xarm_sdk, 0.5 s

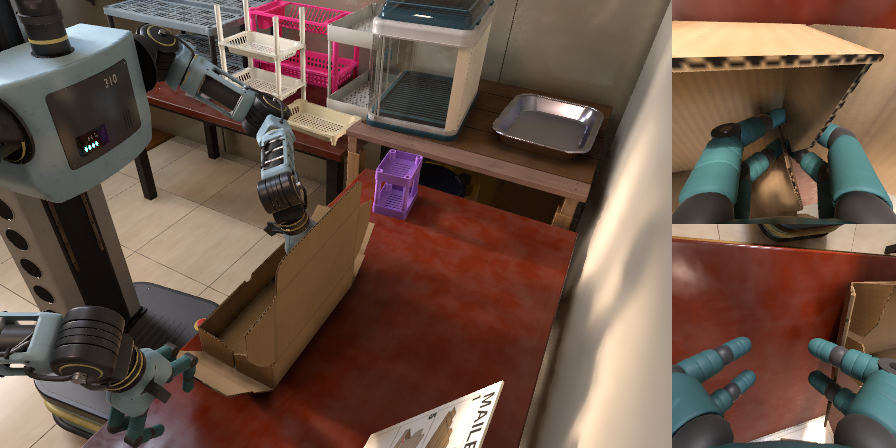R 433 -332 688, 6 30 -95, 16 94 30, 49, tips 19 -37 119, 19 28 115, -19 32 117, -19 -36 119. L 520 75 634, 30 16 -94, 14 97 21, 0, tips 19 7 130, 19 -5 129, -19 -5 130, -19 7 131. Base. Camera 796 -639 1352, -25 75 -61, 94 34 2
right.set_servo_cartesian([432.7, -331.6, 688.3, 162.4, 0.5, 170.4])
right.set_gripper_position(370)
right.move_thumb(18.6, -36.6, 118.9)
right.move_index(18.6, 28.2, 114.5)
right.move_middle(-18.6, 31.8, 116.9)
right.move_ring(-18.6, -36.4, 118.5)
left.set_servo_cartesian([519.6, 74.8, 634.2, 167.5, 15.7, 168.6])
left.set_gripper_position(0)
left.move_thumb(19.0, 7.2, 129.5)
left.move_index(18.6, -4.9, 128.6)
left.move_middle(-18.6, -5.0, 130.4)
left.move_ring(-18.6, 7.3, 131.1)
base.move(0.0, 0.0, 0.0)

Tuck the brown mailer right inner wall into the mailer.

right.set_servo_cartesian([438.4, -294.3, 693.0, 152.6, 0.2, 169.9])
right.set_gripper_position(466)
right.move_thumb(18.6, -37.5, 119.7)
right.move_index(18.6, 38.7, 119.8)
right.move_middle(-18.6, 38.6, 119.8)
right.move_ring(-18.6, -38.0, 119.4)
left.set_servo_cartesian([520.4, 71.1, 634.5, 167.6, 17.3, 168.5])
left.set_gripper_position(3)
left.move_thumb(18.5, -20.8, 109.8)
left.move_index(18.6, 28.8, 103.7)
left.move_middle(-18.6, 34.4, 97.0)
left.move_ring(-18.6, -37.8, 86.0)
base.move(-0.1, 0.2, 0.0)
